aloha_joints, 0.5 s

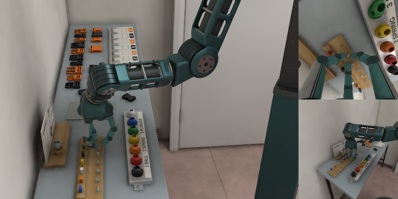R joints -51 13 82 -39 -87 -102, 377 263 39, 0 0 -100, -89 46 0, 20, tips 0 -18 153, 16 9 153, -16 9 153. Torso joints 769. Base. Camera -186 1033 738, 39 -77 -51, -89 -46 0
[-0.899, 0.231, 1.438, -0.682, -1.522, -1.779, 0.13, 0.000, -0.018, 0.153, 0.016, 0.009, 0.153, -0.016, 0.009, 0.153, 0.769, 0.000, 0.000, 0.000]

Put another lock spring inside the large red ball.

[-0.900, 0.234, 1.381, -0.685, -1.481, -1.743, 0.00, 0.000, -0.008, 0.153, 0.006, 0.004, 0.153, -0.006, 0.003, 0.153, 0.769, 0.000, 0.000, 0.000]
